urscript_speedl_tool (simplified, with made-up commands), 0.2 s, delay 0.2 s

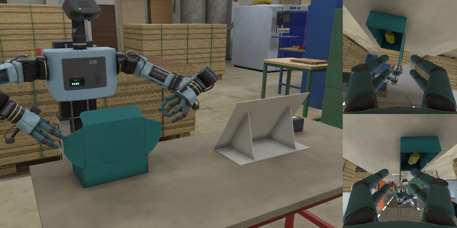R -383 376 1001, 65 67 36, -48 0 87, 44, tips 19 -30 131, 19 30 131, -19 30 131, -19 -30 131. L -13 354 1211, -72 61 -35, 54 17 -83, 44, tips 19 30 131, 19 -30 131, -19 -30 131, -19 30 131. Base. Camera 1388, 0 28 96, 100 0 0

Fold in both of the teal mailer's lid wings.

right: speedl(in_tool([0.000, 0.000, 0.000, 0.00, 0.00, 0.00]), a=5)
right: rq_move(155)
right: set_thumb([0.000, 0.000, 0.000])
right: set_index([0.000, 0.000, 0.000])
right: set_middle([0.000, 0.000, 0.000])
right: set_ring([0.000, 0.000, 0.000])
left: speedl(in_tool([-0.003, 0.002, 0.068, 0.00, 0.00, 0.00]), a=5)
left: rq_move(153)
left: set_thumb([0.000, 0.000, 0.000])
left: set_index([0.000, 0.000, 0.000])
left: set_middle([0.000, 0.000, 0.000])
left: set_ring([0.000, 0.000, 0.000])
set_base([0.000, 0.000, 0.00])
